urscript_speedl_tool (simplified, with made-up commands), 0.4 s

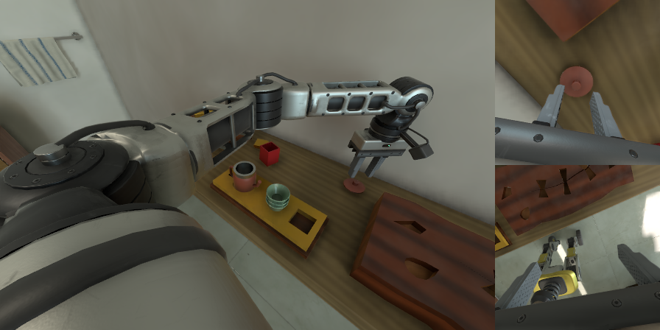R 372 24 -81, 0 100 0, 64 0 -77, 110. L 314 339 355, 0 100 0, -100 0 -4, 38. Base. Head 50 41. Camera 402, 0 66 75, 100 0 0

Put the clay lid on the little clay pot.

right: speedl(in_tool([0.000, 0.000, 0.000, 0.00, 0.00, 0.00]), a=5)
right: rq_move(0)
left: speedl(in_tool([0.001, -0.004, 0.076, 0.00, 0.00, 0.00]), a=5)
left: rq_move(168)
set_base([0.000, 0.000, 0.000])
set_head([0.00, 0.00])
